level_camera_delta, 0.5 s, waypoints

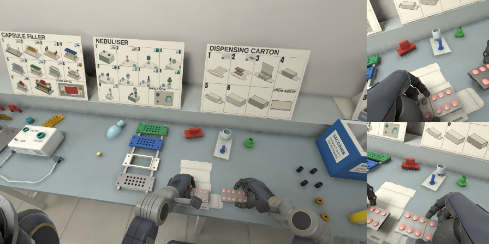R 190 633 205, -48 87 6, 13 0 99, 26, tips 15 19 124, 16 75 125, 6 45 63, -10 43 56, -22 41 51. L 33 659 221, 40 92 -6, -13 0 -99, 26, tips 15 -19 124, 15 -75 125, 6 -45 63, -10 -43 56, -22 -42 51. Base. Camera 1512, 0 76 65, 100 0 0

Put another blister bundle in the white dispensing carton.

R500500500500500500485t501515497i501485497m500500500r500500500l501500500 L500533500500500500485t501491499i501508499m500500500r500500500l500500500 B500500500
